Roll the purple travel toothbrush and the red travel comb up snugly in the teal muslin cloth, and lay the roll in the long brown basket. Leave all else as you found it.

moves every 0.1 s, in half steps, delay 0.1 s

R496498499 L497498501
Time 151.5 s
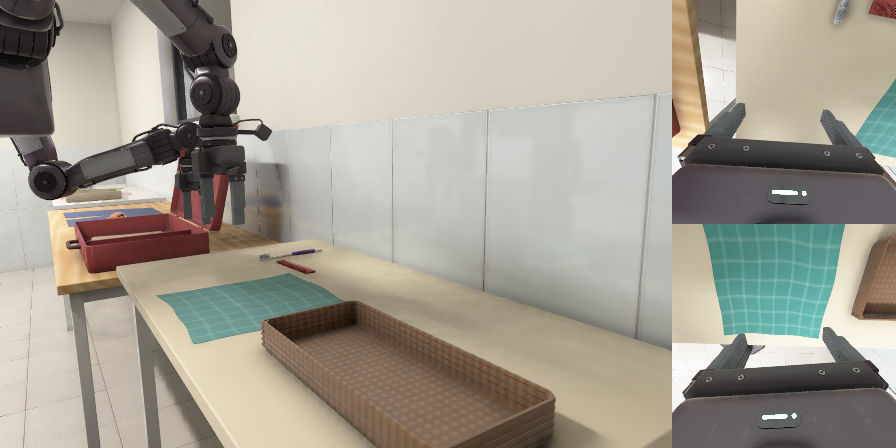C509 R448530464500600500561500421110e415420412 L408545561500600500561500421110e321515556

B500498500
R497498501 B501494499
B501487498
B502481496
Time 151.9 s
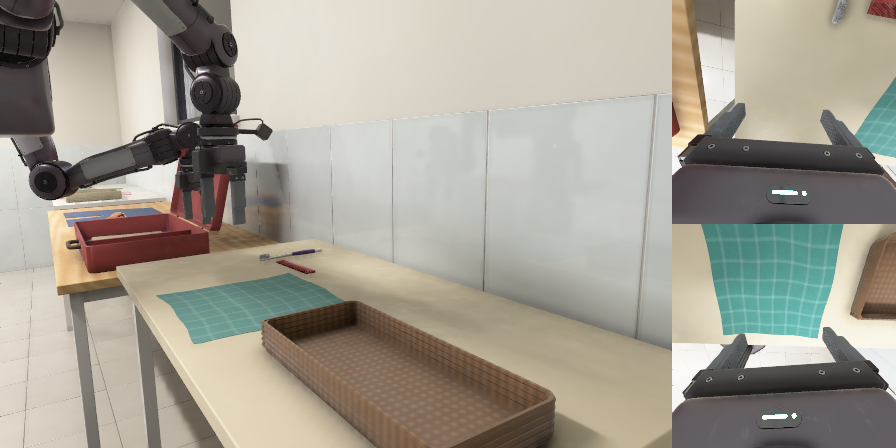C509 R449530463500600500561500421110e416420409 L410545560500600500561500421110e323515554

B503474495
B504469494
B504464494
B504459493
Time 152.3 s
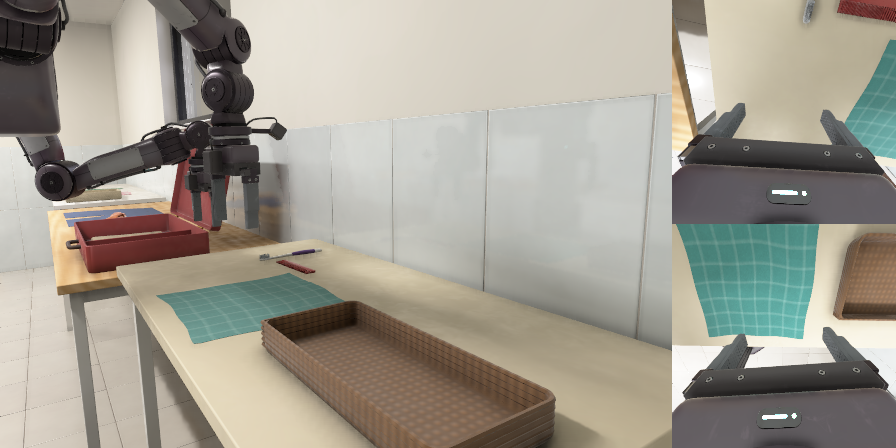C509 R458530450500600500559500420110e424420398 L421545548500600500560500420110e334515545

B504455492
B505451491
B505448490
B506446490
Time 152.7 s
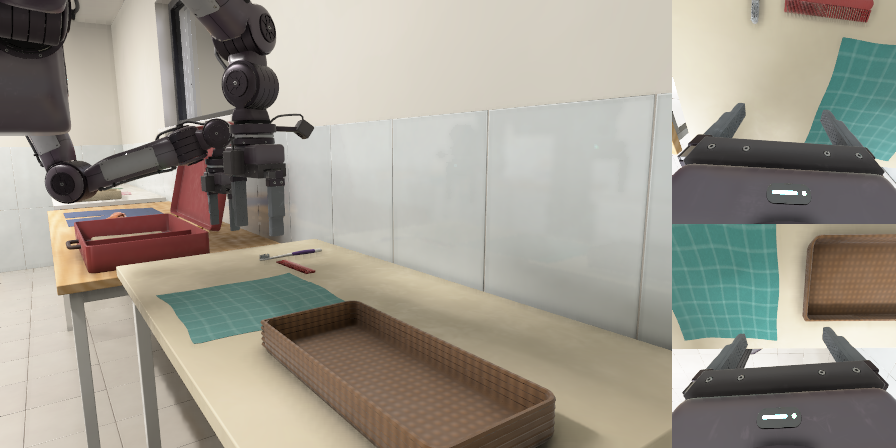C509 R472530431500600500557500418110e436420380 L437545529500600500557500418110e350515528

B506445490
B506444490
B505444490
B505444490
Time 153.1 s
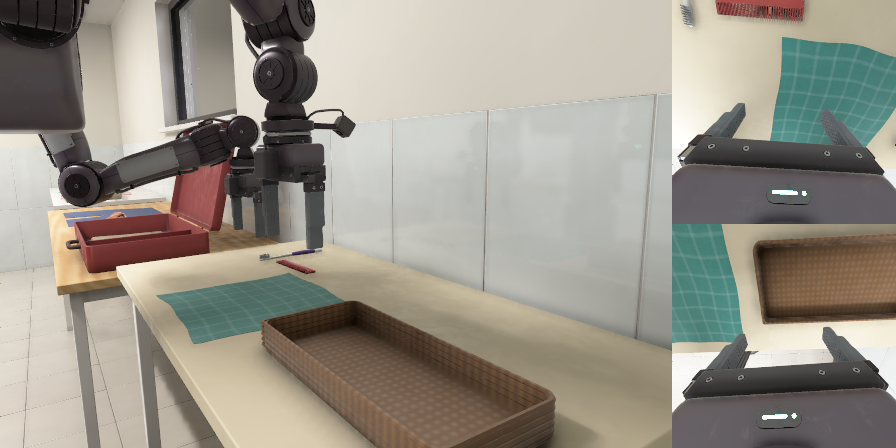C509 R487530408500600500555500416110e449420358 L455545508500600500555500416110e367515509

B506445490
B506447491
B505450491
B505453491
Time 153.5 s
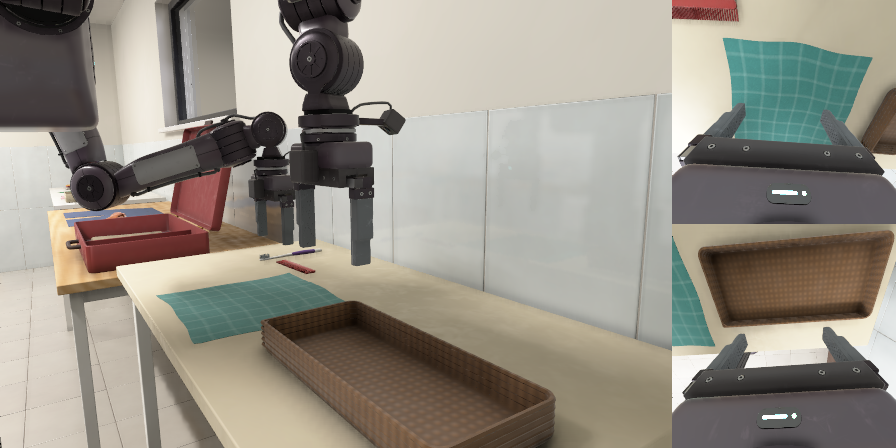C509 R499530388500600500553500415110e459420342 L469545489500600500553500415110e380515495

B505457492
B504462493
B503467494
B503473495
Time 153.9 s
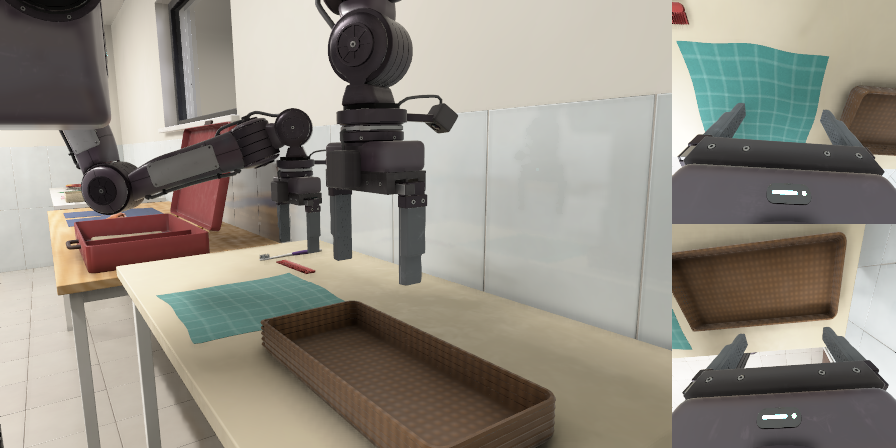C509 R510530369500600500550500414110e470420321 L483545470500600500550500414110e395515477

B503478496
B502484497
B501491499
hold
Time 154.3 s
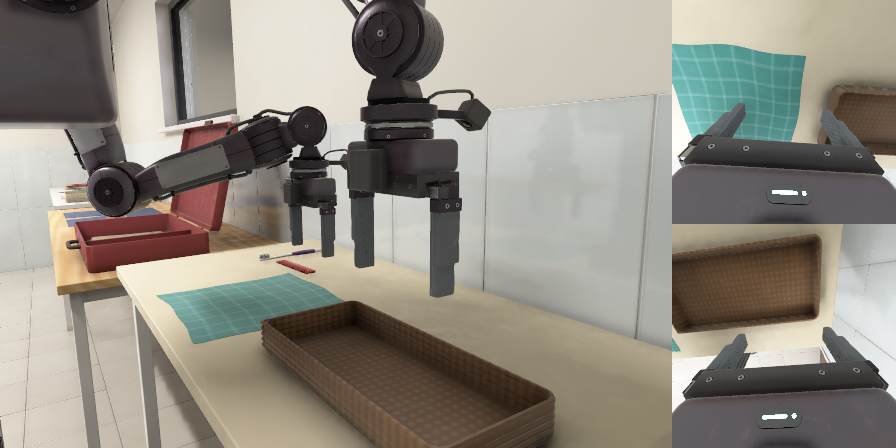C509 R514530362500600500550500413110e473420315 L488545463500600500550500413110e400515471

hold
hold
hold
hold
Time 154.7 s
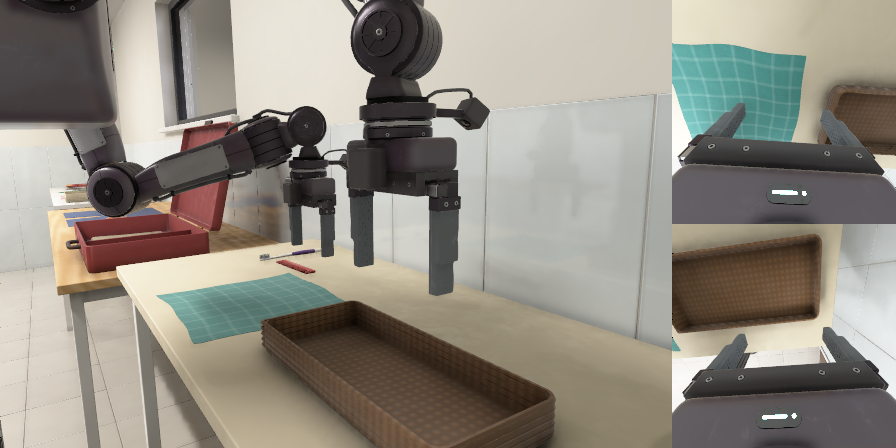C509 R513530363500600500550500413110e473420315 L487545464500600500550500413110e400515471

hold
hold
hold
hold
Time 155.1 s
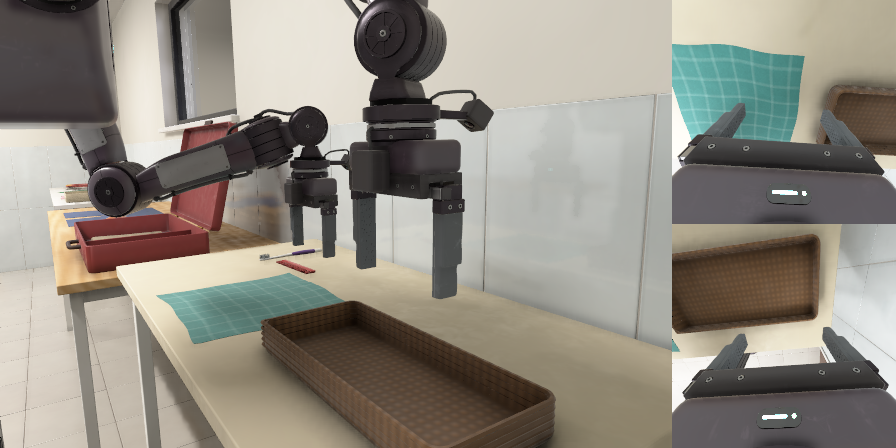C509 R514530362500600500550500413110e473420314 L488545463500600500550500413110e401515471

hold
hold
L505498503502502497500
L518500512508510491500
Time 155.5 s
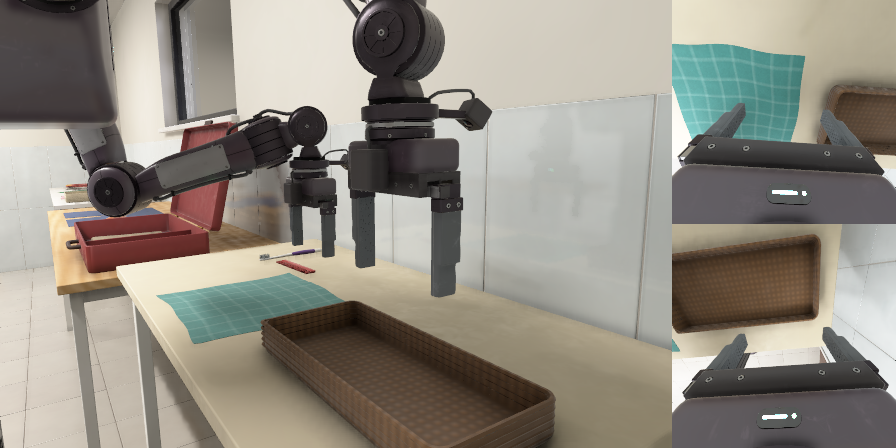C509 R514530362500600500550500413110e473420314 L488545464501600501549500413110e401515471

L532500524517518485500
L548498536525528481500
L564496544530538474500
L576496548534546472500
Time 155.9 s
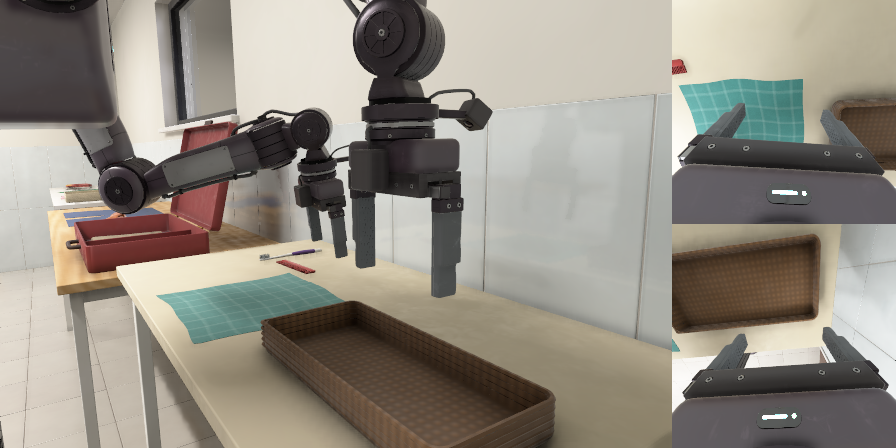C509 R514530362500600500550500413110e473420314 L499545471516597517531511406110e404513480

L581496548537554472500
L579498547537562475500e524468578
L569506548537568482500e525458587
L550518554533572491500e521448592
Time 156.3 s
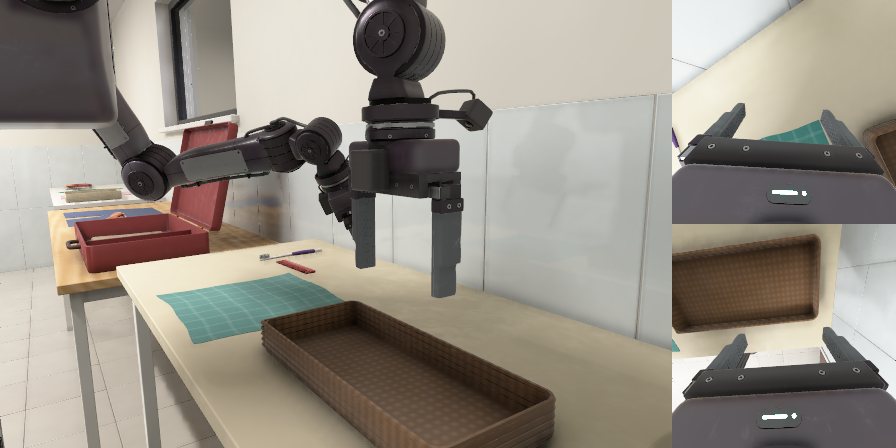C509 R514530362500600500550500413110e473420314 L517545481544585529491536407110e408506497

L528530565529572500500e514442592
L499538579524568511500e509436589
L467544597516560523500e503430584
L439542613509550533500e498426577
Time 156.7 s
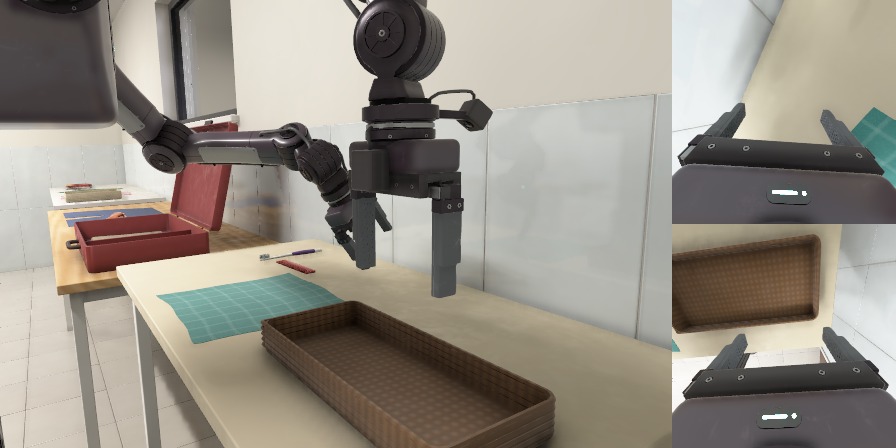C509 R514530362500600500550500413110e473420314 L519552495551583521450549429110e410496512

L414534625503538538500e494424569
L395522627498526542500e490426561
L384506622493516541500e486432551
L382492611490506539500e483440542
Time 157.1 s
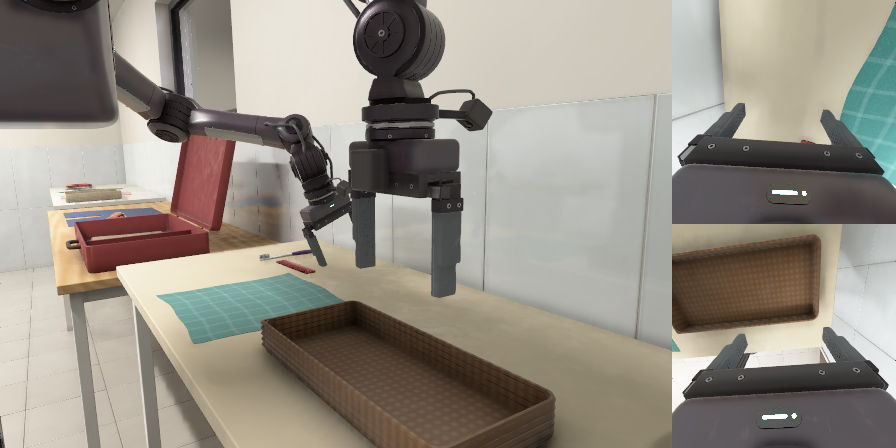C509 R514530363500600500550500413110e473420314 L496559526526596510420527447110e406477531

L389482594489498534500e486448531
L401478573488496528500e489456524
L419478554490494522500e493464517
L442482535493494517500
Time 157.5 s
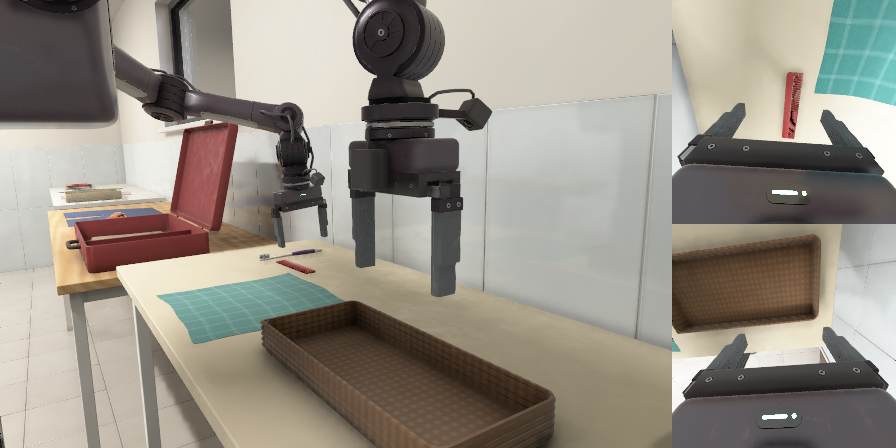C509 R513530363500600500550500413110e473420314 L475555543504600502418504443110e401466538

L469488517496496509500
L487494505
hold
hold
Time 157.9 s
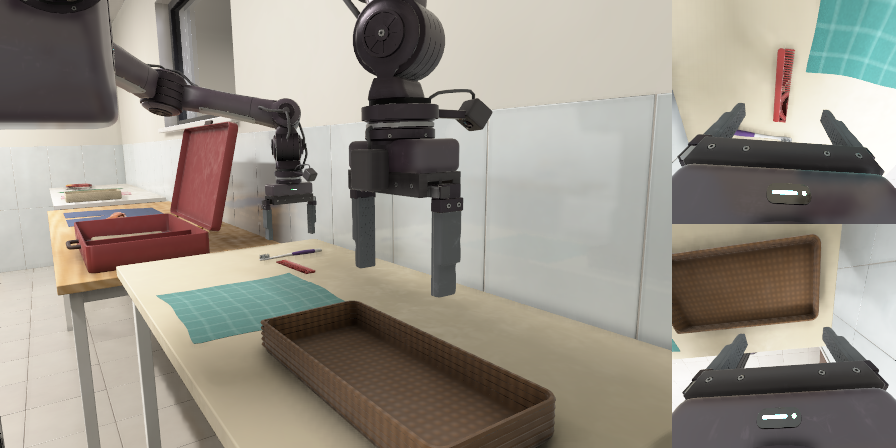C509 R514530363500600500550500413110e473420314 L471553545500600500419500442110e400465538

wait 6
R496500499
R496502502503500499500e501514496
R497504505504500501500e498522489
R497506505506500502500e500528490
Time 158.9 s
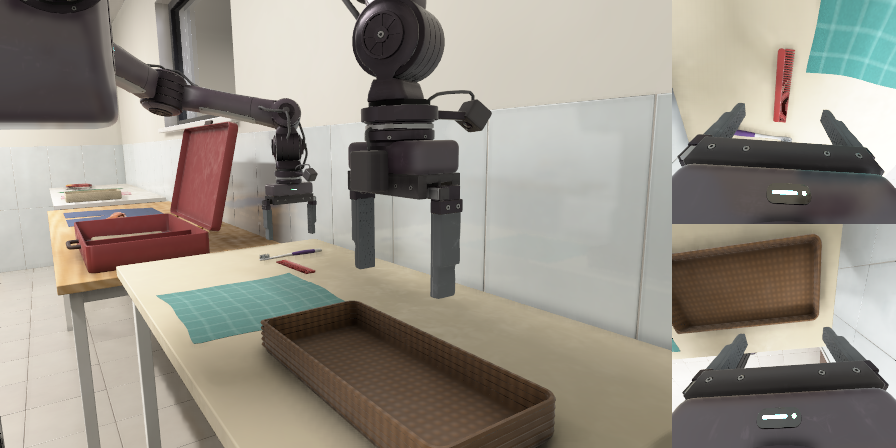C509 R513531363500600501550501413110e473422313 L471553545500600500419500442110e400465538

R496508509509500501500e498534489
R494510515509500501500e497542486
R494514520511498502500e499550487
R492518529513496502500e499558487
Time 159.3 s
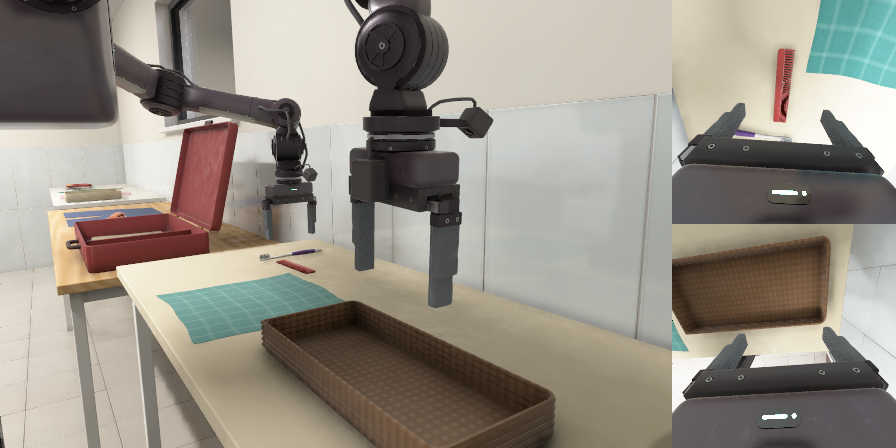C509 R513533365498600507549507413110e472427311 L471553545500600500419500442110e400465538

R492518540515494503500e501566488
R492518550515492503500e508570496
R490520561517488504500
R489518572518484503500 L497498501
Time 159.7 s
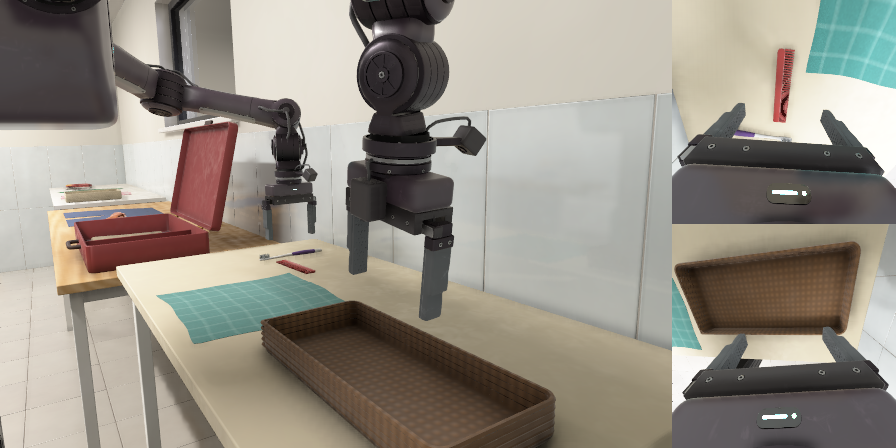C509 R512538376495598519554519418110e473442310 L471553545500600500419500442110e400465538

R486516583518480503500e524574519
R483514595518474503500e533574533
R482510611519468504500e546574549
R477510618518466503500e551566560
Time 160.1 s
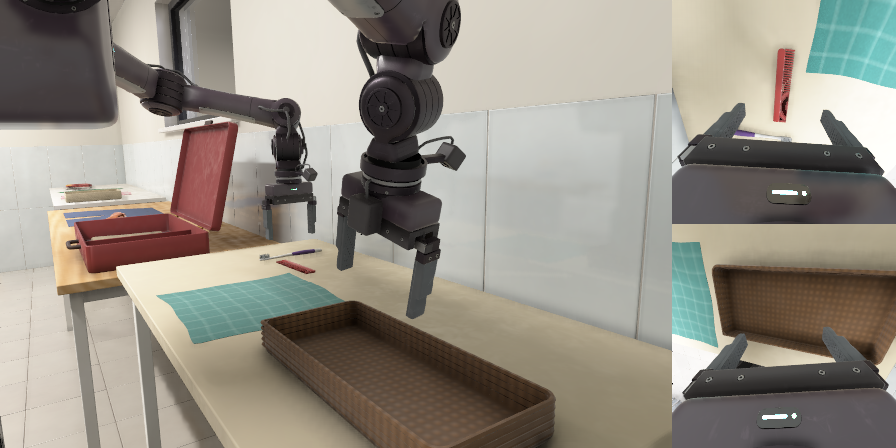C509 R509541395487594531566531432110e479458316 L471553545500600500419500442110e400465538

R475506621516464501500e554554569
R470502625516460501500e558544581
R465496624513454499500e561534595
R464494616511452495500e560516603
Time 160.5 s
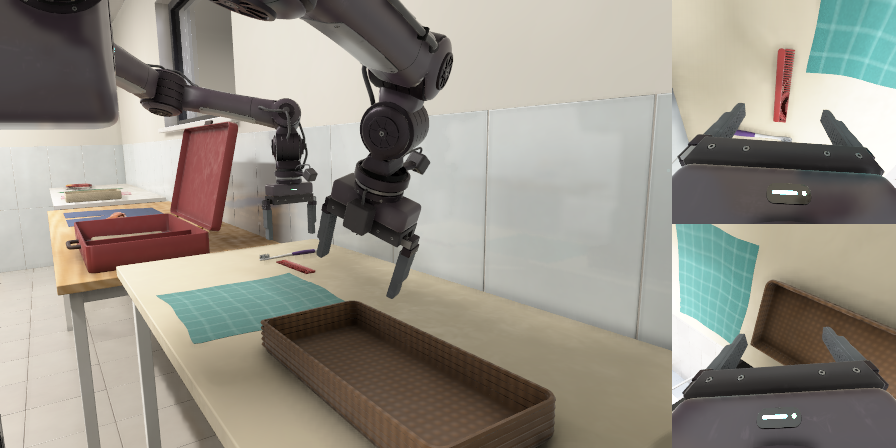C509 R503543422476590536582539459110e492467333 L471553545500600500419500442110e400465538

R465492607507452493500e555500606
R469490595502452489500e550488610
R475488582500454486500e543476610
R482486568497456483500e535462604
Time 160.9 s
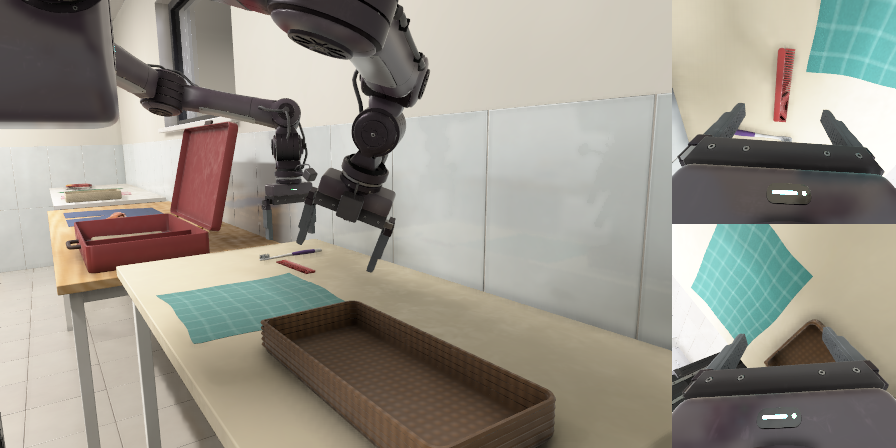C509 R496541445469590529594534493110e502465356 L471553545500600500419500442110e400465538

R490486556495456479500e526456603
R500486546493460478500e518450597
R507484539491464477500e509450589
R514484532491468477500e504448583
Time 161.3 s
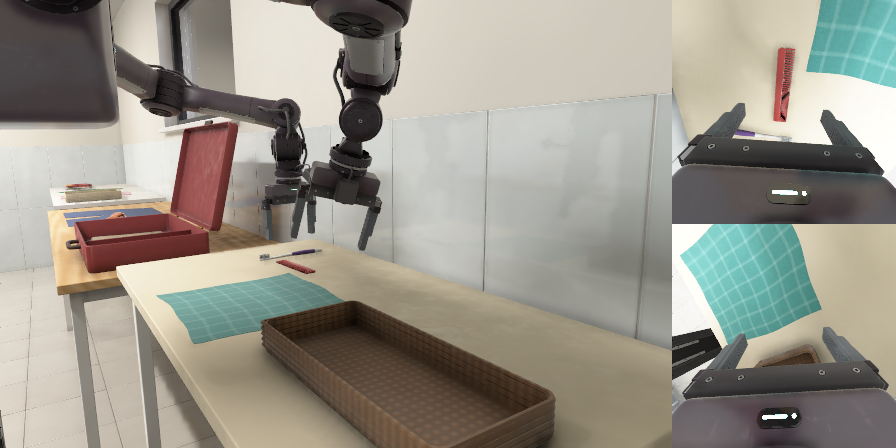C509 R495539457476596516595520523110e506454377 L471553545500600500419500442110e400465539

R518484522491472477500e499448572
R522480518490474479500e493456563
R523480513492478480500e490456554
R522484508493484483500e488464545
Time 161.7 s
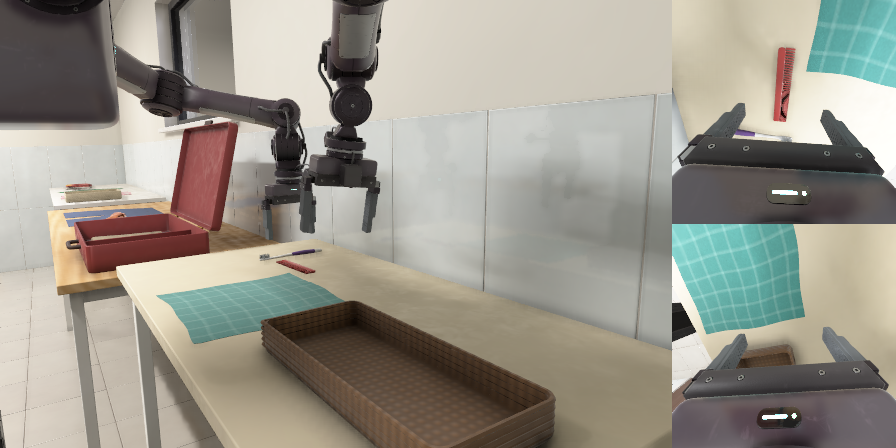C509 R499535463488599506591508541110e506446387 L470553545500600500419500442110e399465539

R520484506495488487500e489470536
R513490502495490489500
R509492501497494493500
hold
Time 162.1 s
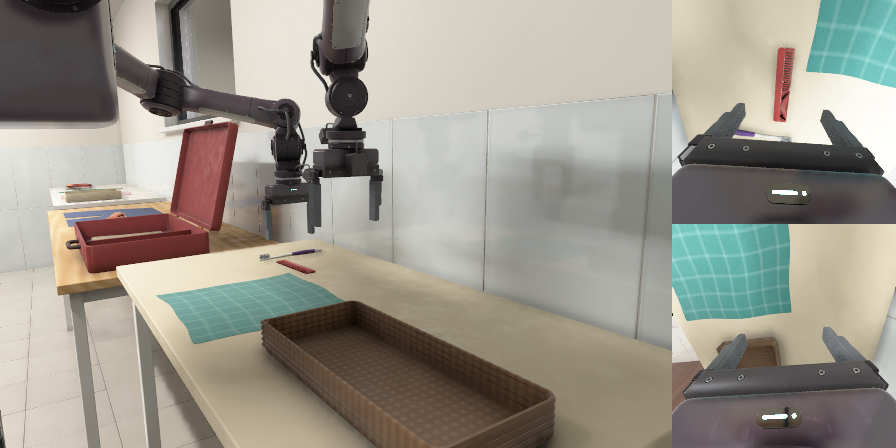C509 R504532465499600500586500550110e504439395 L470553545500600500419500442110e400465538

hold
R498498496
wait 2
R496498495
R497496493
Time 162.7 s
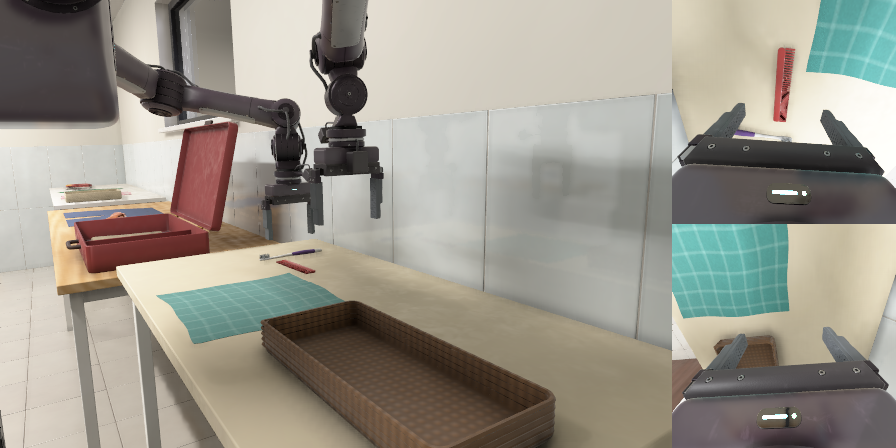C509 R504532465500600500586500550110e504438395 L470553545500600500419500442110e400465538

hold
hold
hold
L501514496500502500460e513502495
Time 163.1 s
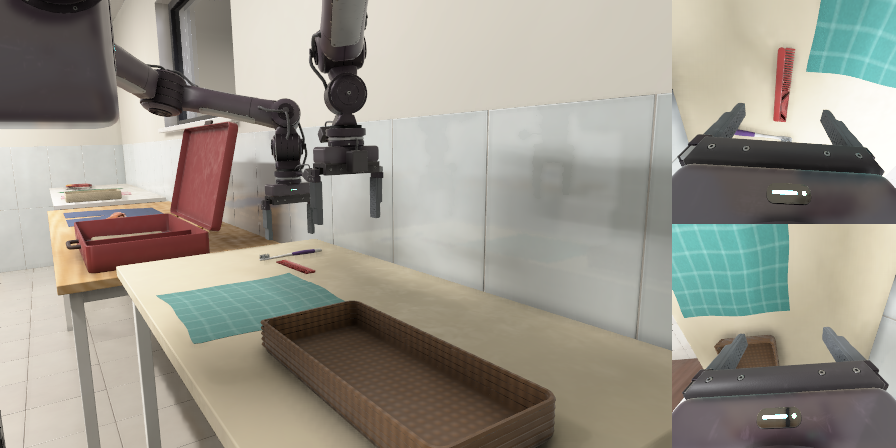C509 R504532464500600500586500550110e504438394 L470553545500600500419500442110e400465538

L502532494500502500460e522500493
L505542493500502500460
L507546493
L503548492500500500460
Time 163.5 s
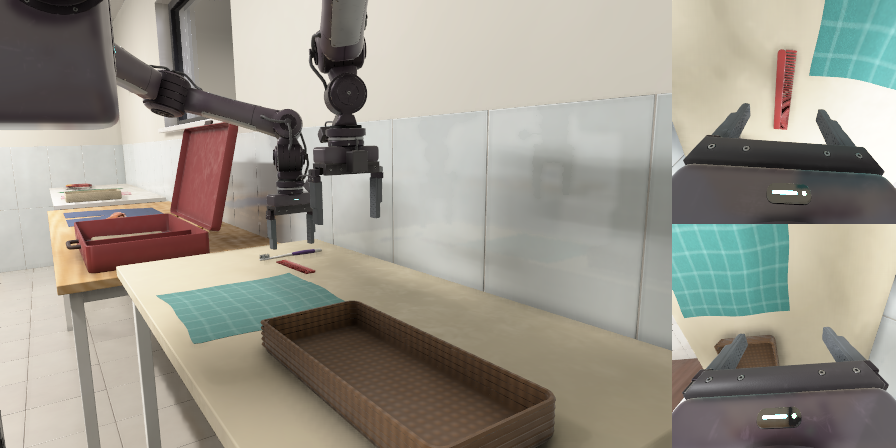C509 R504532465500600500586500550110e504438394 L472562544500600500418499443082e403467537

L502542494501500498500
L501536496501502498500
L499528497
L498522496
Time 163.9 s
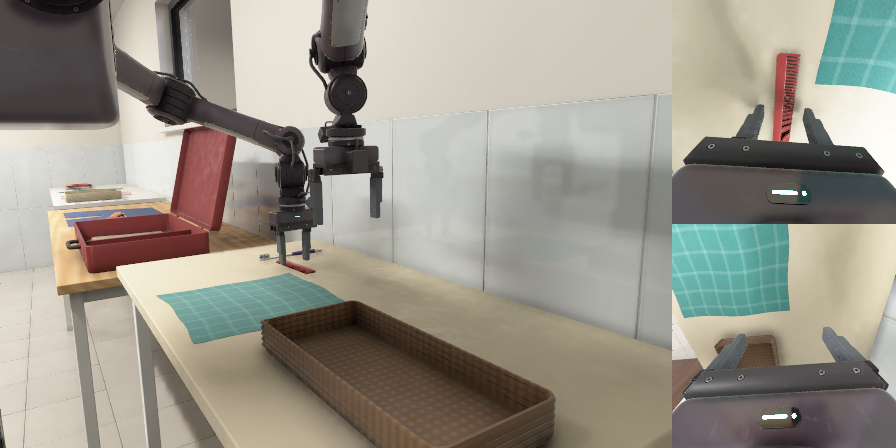C509 R504532465500600500586500550110e504438394 L472571544500600500417500444056e405471534

L497516498
L498508496
hold
R498500499
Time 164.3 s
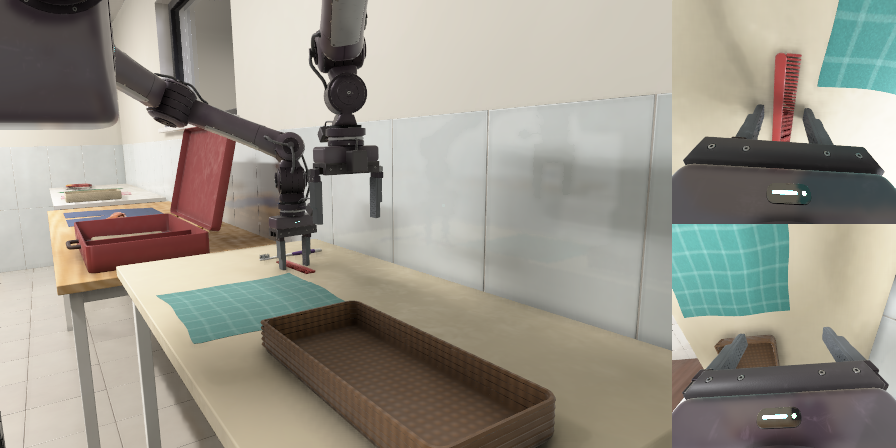C509 R504531464500600500586500550110e504438394 L472573544500600500417500444056e406471534

L498504496500500500460
L498504496500500500460
L498504496500500500460
hold
hold
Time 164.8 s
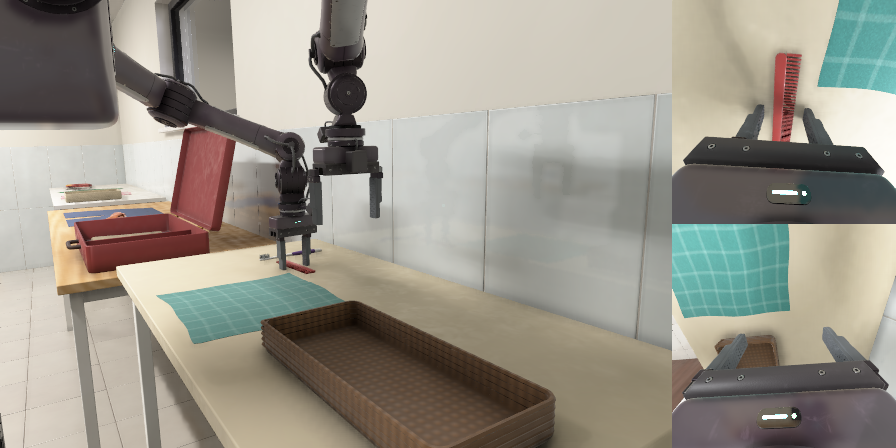C509 R504532464500600500586500550110e504439395 L472573544500600500417500444048e406472534

L498504496500500500460
L497504498500500500466
hold
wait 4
R499500497500500500460 L498474499
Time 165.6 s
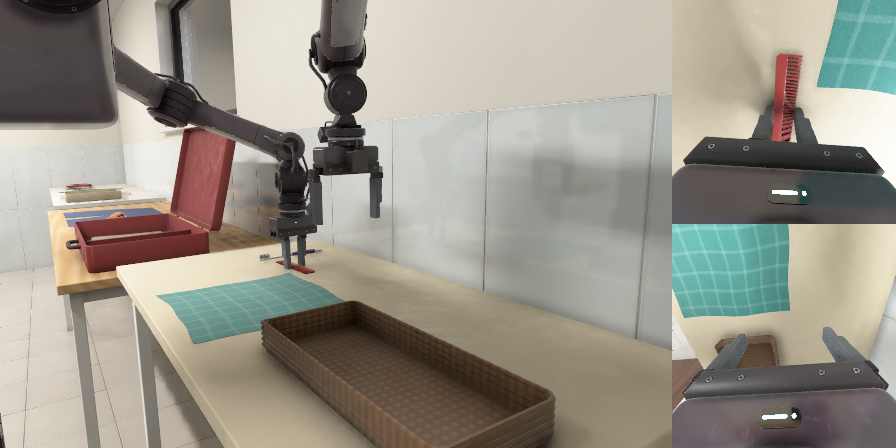C509 R504532464500600500586500550110e504439395 L472573544500600500417500444029e406472534

R499500497500500500460 L498444492
R498498496500500500460 L497434462500502500500
L495448426500504500500
R498496496500500500460 L495468405
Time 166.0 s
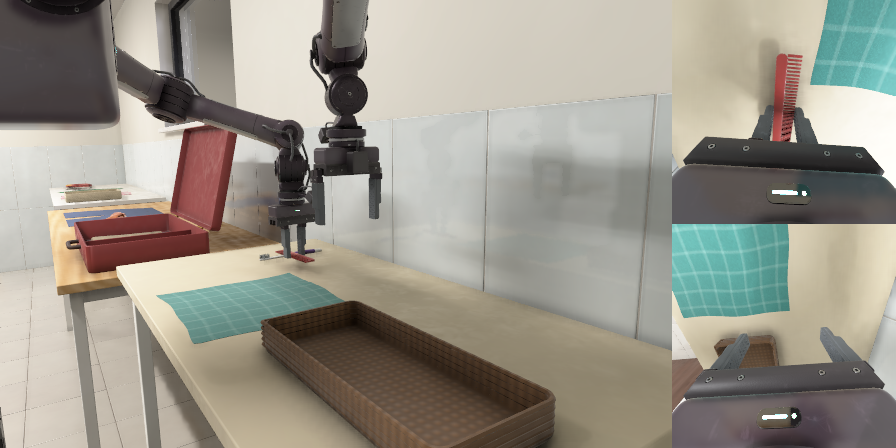C509 R504532465500600500586500550089e504438394 L472563539500600500417500445029e402468537

R499498497500500500460 L497486396500504500500e515500493
R499500497500500500464 L498498394e527490492
L498500394500504500500e535492488
L495500395e537496485
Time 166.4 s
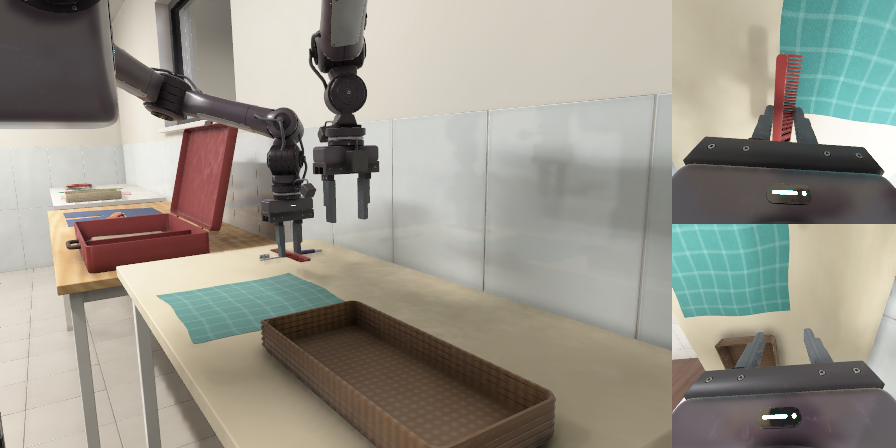C509 R504532464500600500586500550042e504438395 L472560516500600500415500447029e405467536

L495500395500504500500e544496479
L494506399
L495514409499502502500
L495534436499504502500
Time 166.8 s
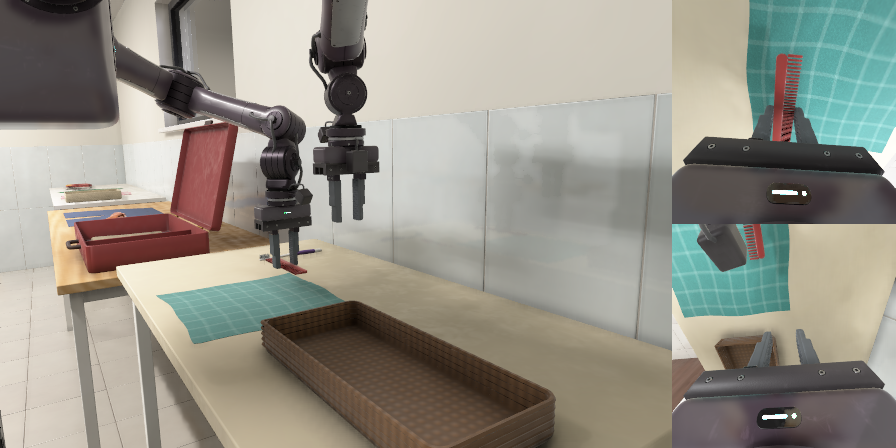C509 R504532464500600500586500550034e504438395 L471562494500600500414500449029e413469531

L498548467
L499546487
L498534496499500497517
L497516501
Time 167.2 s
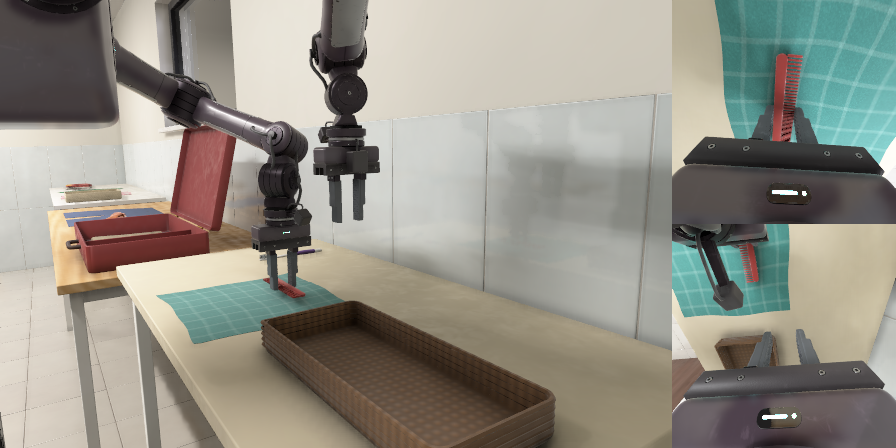C509 R504532464500600500586501550034e504438395 L471571487500600500413500450029e415474527

L497504501500500500500
hold
hold
hold
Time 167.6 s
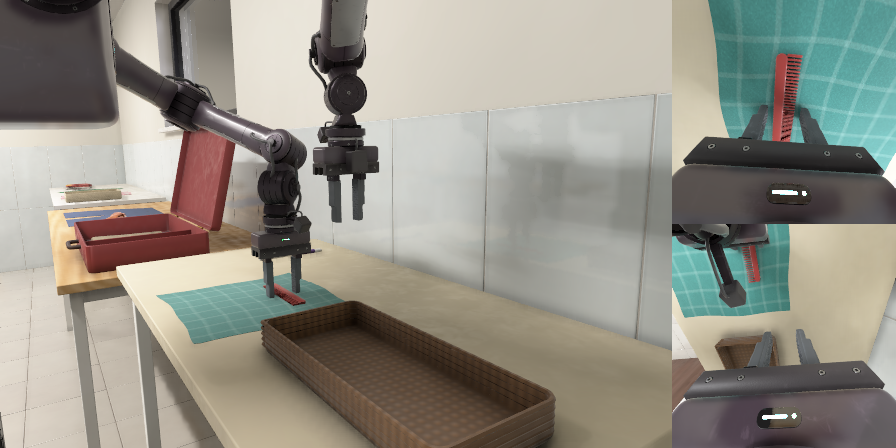C509 R504532464500600500586500550034e504438395 L471572488500600500413500450046e415474527

L498496499
L498480499
L497464501
L498450506
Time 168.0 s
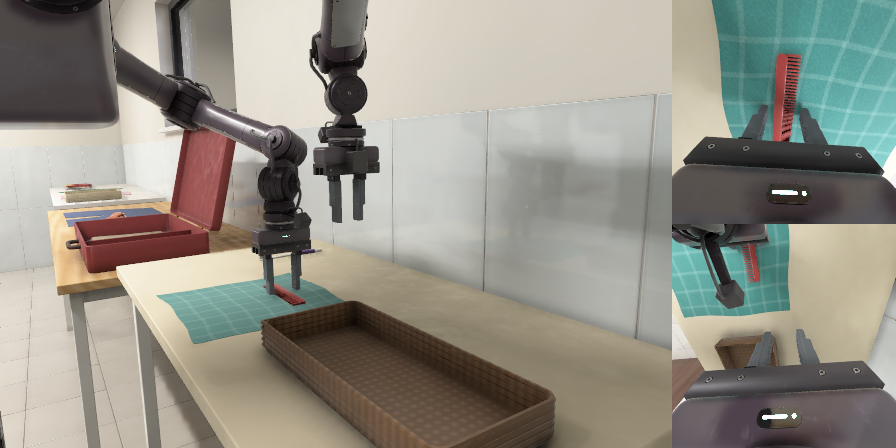C509 R504532464500600500586501550034e504438395 L471570488500600500413500450046e415473527

L499444516e503460517
L499454536e501450520
L497470557500498500500e485466521
L496486565498488499500e472482522
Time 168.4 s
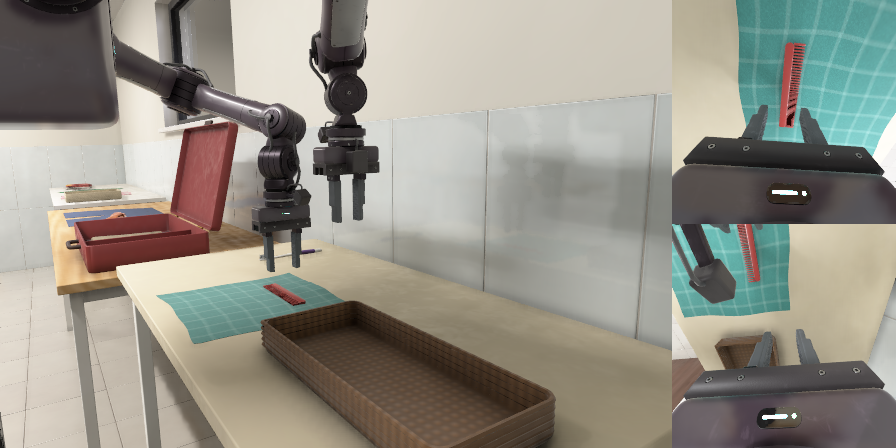C509 R504532464500600500586500550034e504438395 L471559496500600500414500450046e413464533

L497494568499476497500
L496496570501470496500
L497498568499468494500
L497500568499466494500
